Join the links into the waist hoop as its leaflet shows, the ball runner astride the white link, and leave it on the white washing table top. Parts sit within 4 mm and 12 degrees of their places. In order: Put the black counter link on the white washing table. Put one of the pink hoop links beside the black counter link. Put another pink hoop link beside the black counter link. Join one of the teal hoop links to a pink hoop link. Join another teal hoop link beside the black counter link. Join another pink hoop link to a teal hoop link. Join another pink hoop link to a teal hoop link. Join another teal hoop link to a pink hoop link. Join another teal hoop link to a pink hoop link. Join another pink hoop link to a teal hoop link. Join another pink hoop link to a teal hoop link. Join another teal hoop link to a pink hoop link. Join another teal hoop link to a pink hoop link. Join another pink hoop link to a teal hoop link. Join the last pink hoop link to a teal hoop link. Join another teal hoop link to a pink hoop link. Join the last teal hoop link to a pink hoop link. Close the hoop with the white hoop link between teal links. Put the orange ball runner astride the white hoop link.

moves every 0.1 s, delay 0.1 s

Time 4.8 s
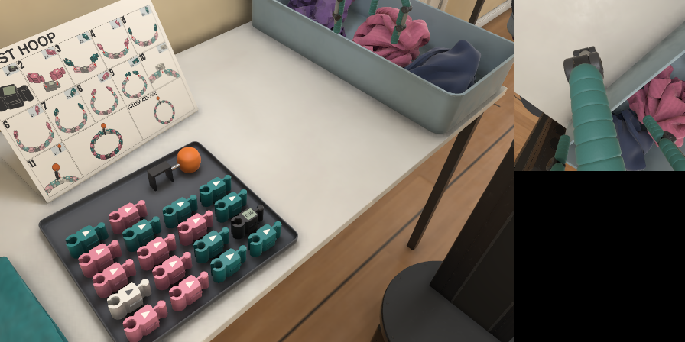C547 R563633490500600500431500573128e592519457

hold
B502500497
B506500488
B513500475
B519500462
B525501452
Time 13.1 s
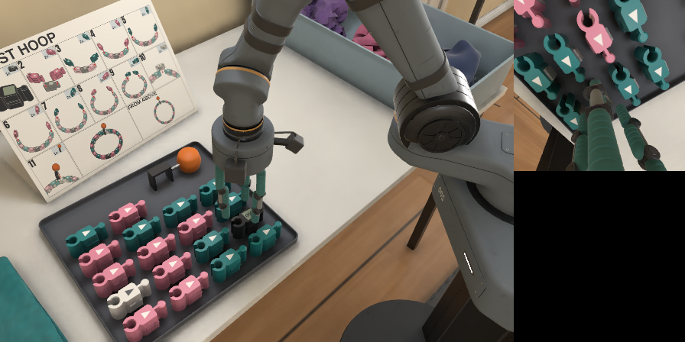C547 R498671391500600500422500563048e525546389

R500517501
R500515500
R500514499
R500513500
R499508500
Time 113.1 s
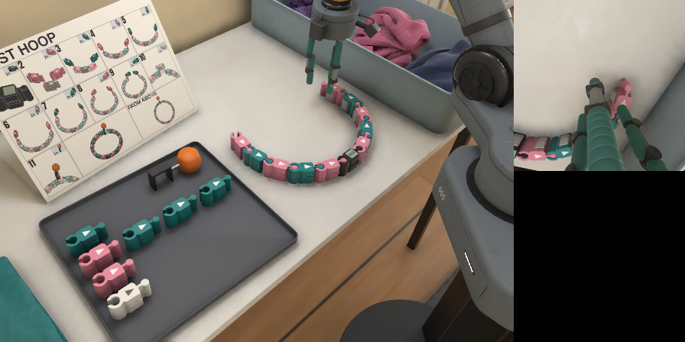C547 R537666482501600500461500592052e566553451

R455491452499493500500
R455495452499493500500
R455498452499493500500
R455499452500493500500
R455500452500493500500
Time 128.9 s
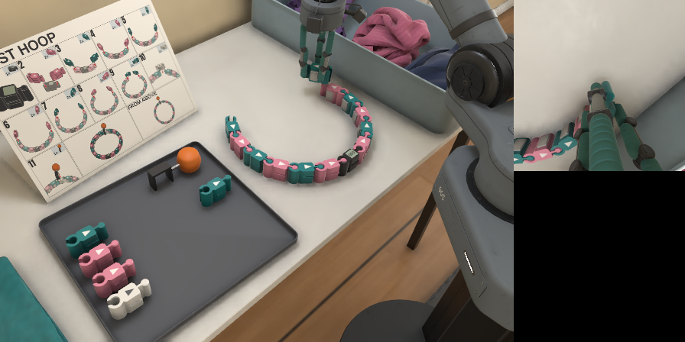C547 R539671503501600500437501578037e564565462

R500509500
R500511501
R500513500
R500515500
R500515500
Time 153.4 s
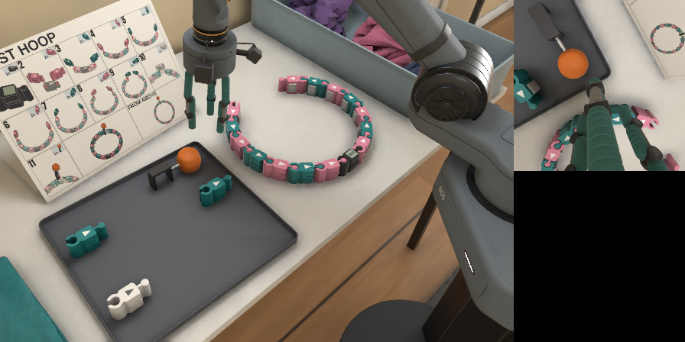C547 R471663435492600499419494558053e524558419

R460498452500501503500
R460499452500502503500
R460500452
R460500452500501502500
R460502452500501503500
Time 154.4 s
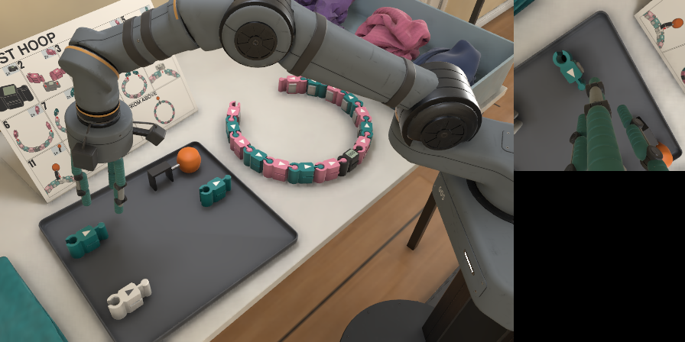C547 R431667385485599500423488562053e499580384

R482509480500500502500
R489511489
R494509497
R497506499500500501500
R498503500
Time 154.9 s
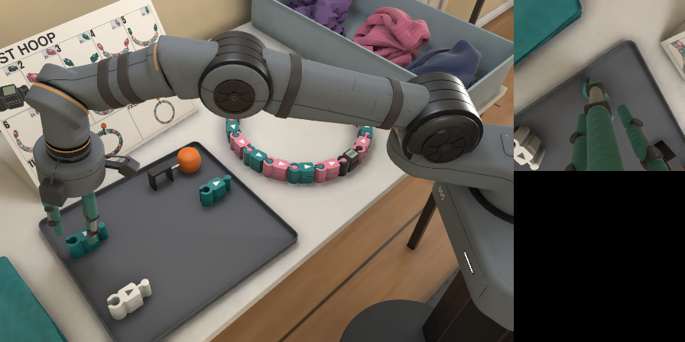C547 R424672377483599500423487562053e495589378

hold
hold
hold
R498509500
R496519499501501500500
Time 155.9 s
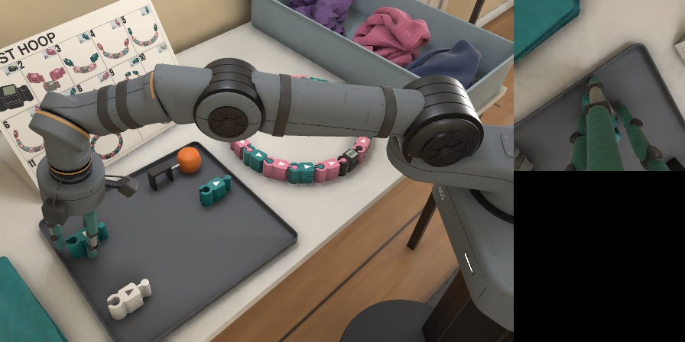C547 R423681377482598501424486563052e493597377

R500500500
hold
hold
hold
R500500500
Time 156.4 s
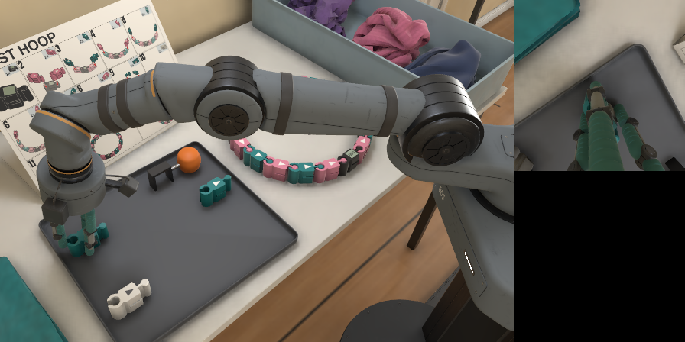C547 R423681376482598501424486563042e493596377

R500493500
R499485500
R500474500
R501468501
R506470507499505499500
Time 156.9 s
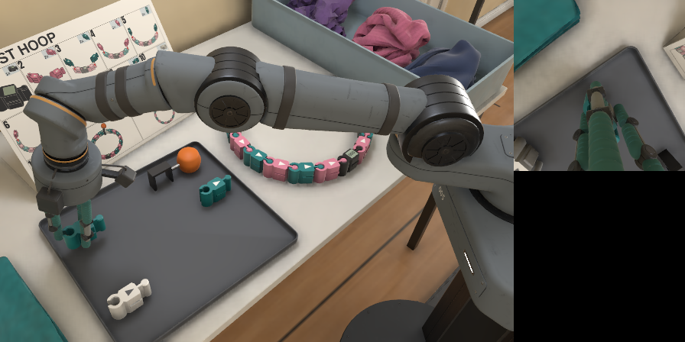C547 R422671377482598501424485563041e494591377

R512477516498511498500
R520481528497520497500
R527484538496527497500
R533486545496532496500e517471531
R536489548496535496500
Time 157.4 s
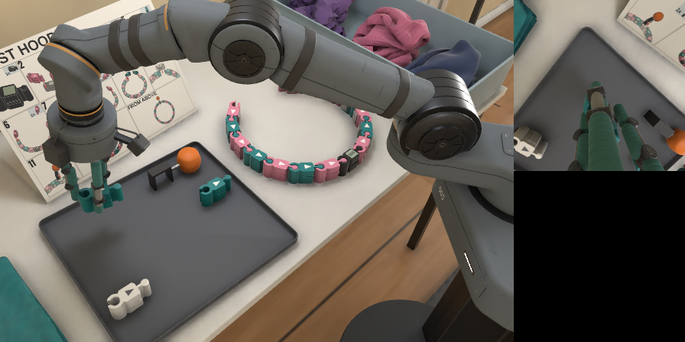C547 R433661393487599502454492589041e501575388

R536494550497536496500
R536498550497537495500
R536499550498537495500
R536500550499537496500
R537500550499536496500
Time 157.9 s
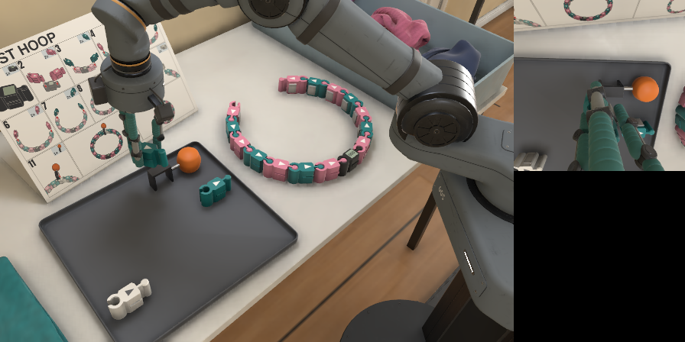C547 R452659420495600503521498598042e509566404

R536500550500536496500
R535500550501537496500
R536500550502537497500
R536500550502536497500
R536500550502536497500
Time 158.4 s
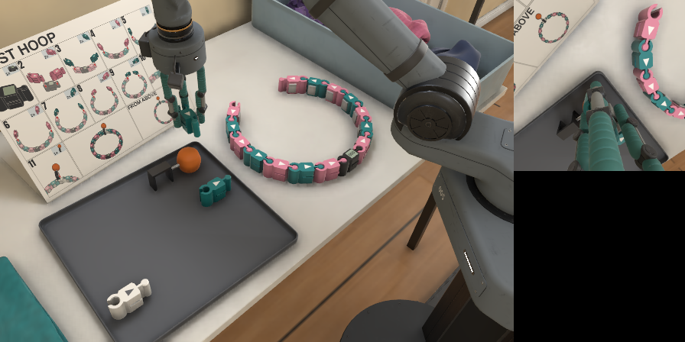C547 R471659448504600504578494562041e516564419

R535502550503537496500
R535504550504537497500
R535508550505536497500
R534511549506535497500
R530512542505530497500
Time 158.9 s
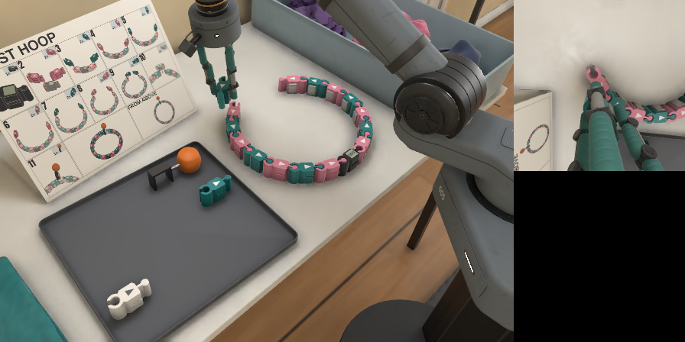C547 R490663477514599505599486492041e522572435

R523512533505524498500
R515511522504516499500
R508511513503509500500
R503510505
R501508501
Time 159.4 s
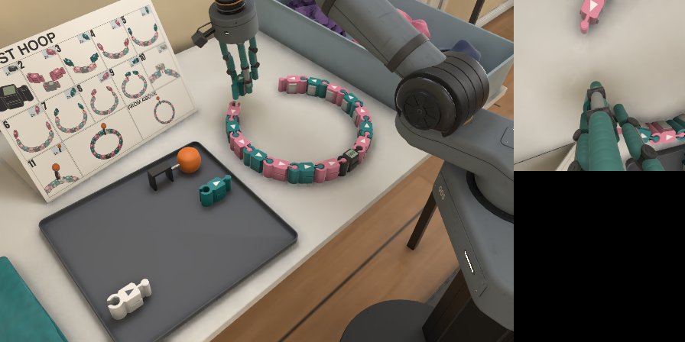C547 R496669486516598506595486471041e524578442

R500504500
hold
hold
R499500500501497505500
R498501500503495509500
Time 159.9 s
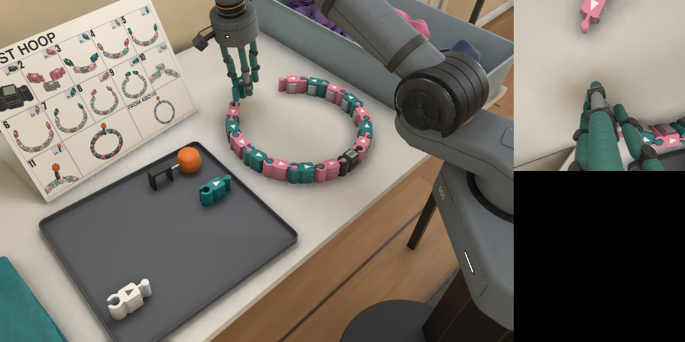C547 R496670486512599508596491474041e525577441

R499502500503497508500
R499503500
hold
R499502500
hold
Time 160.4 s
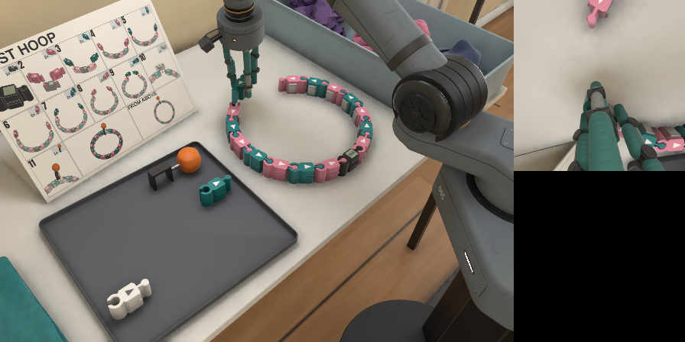C547 R496671486507599510597496475041e527572440

hold
hold
R501501500500499500500
R501502500
R501504500
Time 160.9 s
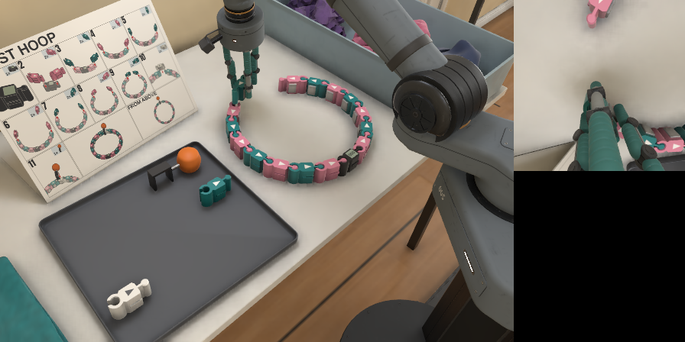C547 R496672486506599510597496476041e527572440

R500508500
R500511500
R500513500
R500514500
R500515500
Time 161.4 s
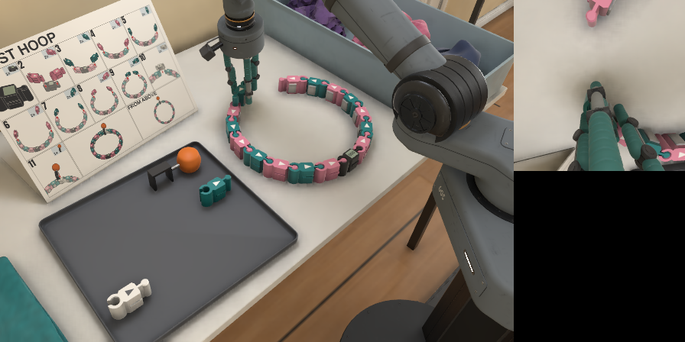C547 R496678486507599510597496476041e526576441

R500513500
R501512499
R501509500
R501506500
R501505500
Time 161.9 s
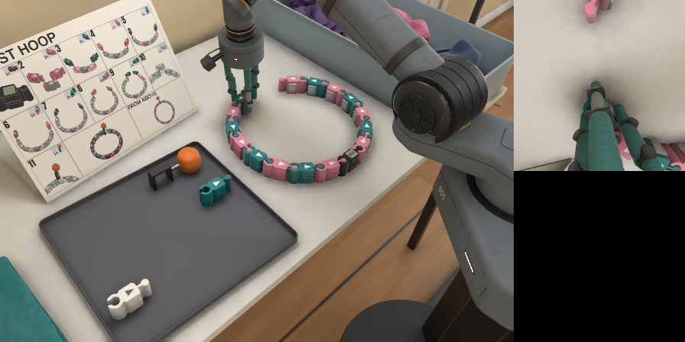C547 R496683486506599510597497476041e525578442

hold
hold
R499501501500500500510
R499501501500500500509
hold
hold
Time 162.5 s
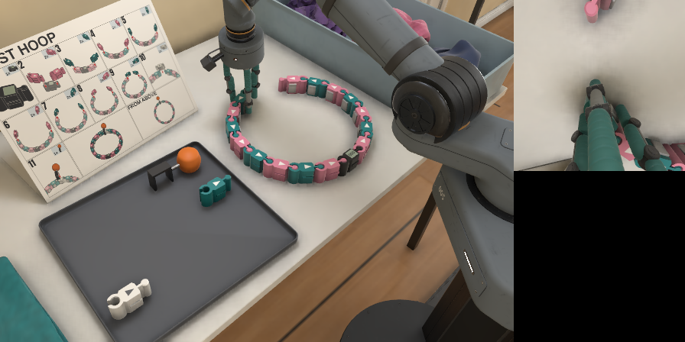C547 R496683487506599510597497476051e525578442

R501498499
R501495499
R500488498500500499500
R499478497
R497471493500501500500
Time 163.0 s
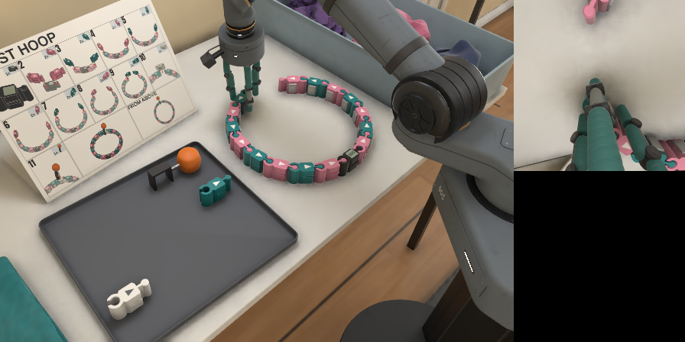C547 R496678486506599510597496476051e526575440

R497471486499502501500
R496474475499505501500
R494477463499507501500
R492483452498509501500
R492490446498511501500
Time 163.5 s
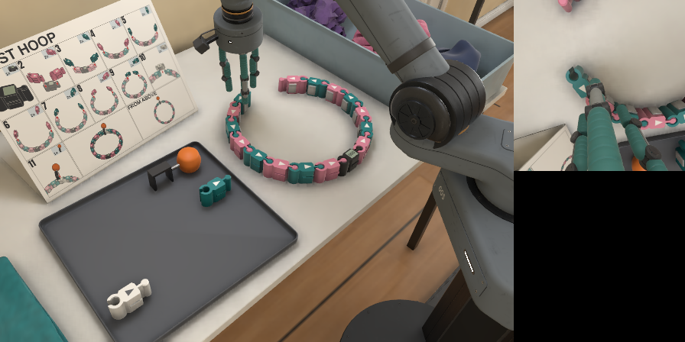C547 R493664467504600508593499464051e527561428

R491496443498511501500
R491500442497511502500
R491501442497511502500
R491501443497512501500
R490504443497512501500
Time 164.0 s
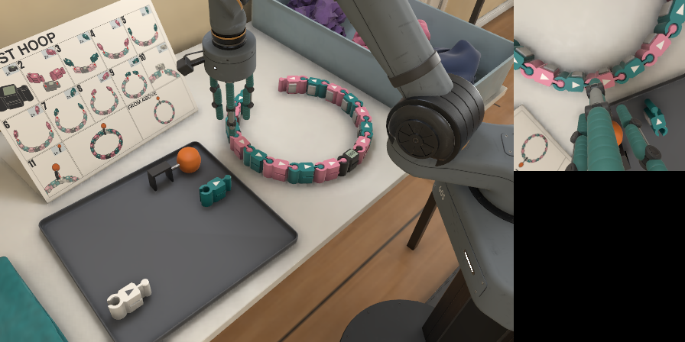C547 R489664436502600503584500445051e525553409

R491510443497511501500
R492513447498510501500
R493514456498508501500
R495513468498506501500
R497513481499504500500
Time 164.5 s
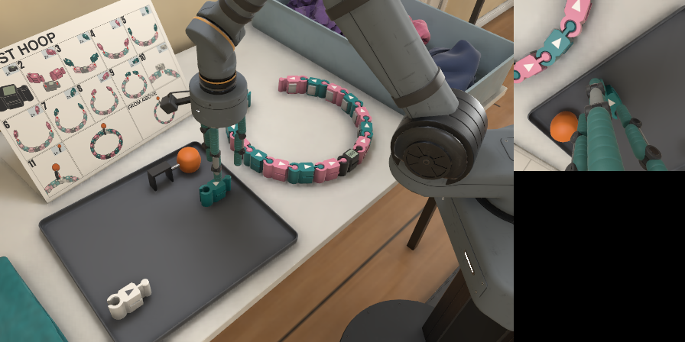C547 R486670414501600500575500433051e521553395

R499511491499502500500
R499508497
R500504499
R500501500
R500500500
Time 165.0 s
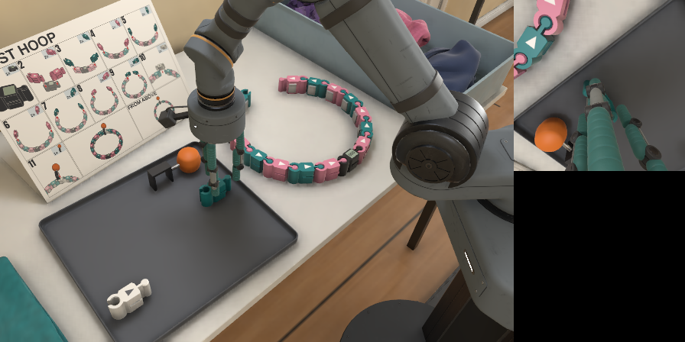C547 R486674411501600499573499432051e519555394

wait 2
R499502501
R498504501501500501500
R498509501
R500514500
R500516500
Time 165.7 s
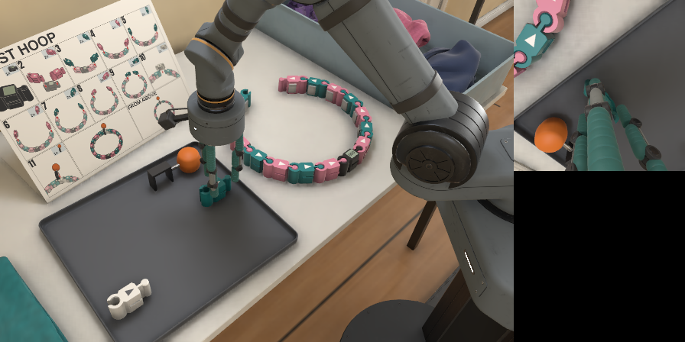C547 R485677412500600500573500432051e517557395

R500515500
R500509500
R500503500500500500477
hold
hold
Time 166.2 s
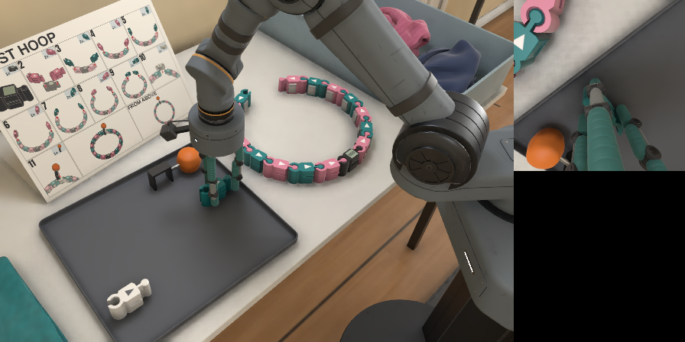C547 R485682412500600500573500432043e515560396

hold
hold
hold
R500498500
R500492500
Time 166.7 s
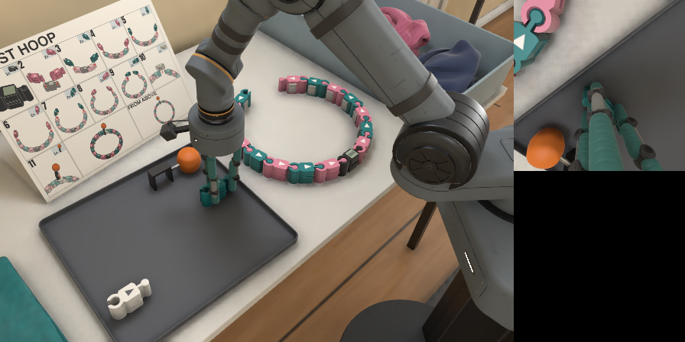C547 R485682412500600500573500432039e515559396

R500484500
R500475500
R501469502500499500500
R503471507500494500500
R505476514499487500500
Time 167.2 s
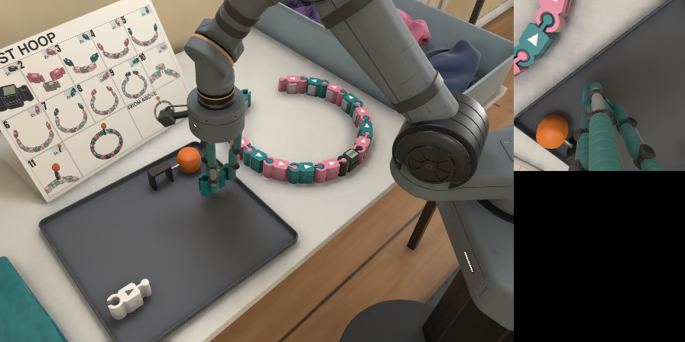C547 R485670412499600501574501433038e522552394

R507481525499477499500
R510484535500469499500
R513487542500463500500
R515490545499459500500
R515495547499458500500
